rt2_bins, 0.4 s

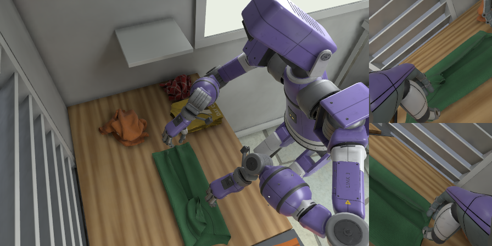R 472 -129 873, 1 0 -100, 100 8 1, 24, tips 16 30 123, 21 69 125, 4 70 125, -13 69 122. L 413 148 879, 0 0 -100, -100 8 0, 35, tips 15 -22 124, 21 -71 125, 4 -72 125, -13 -72 121. Base. Camera 677 496 1823, -22 -58 -78, -93 36 0

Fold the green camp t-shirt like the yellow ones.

0 123 128 143 128 129 145 164 128 128 128 128 128 128 128 128 128 128 128 128 132 122 145 128 128 112 161 128 128 128 128 128 128 128 128 128 128 128 128 128 128 128
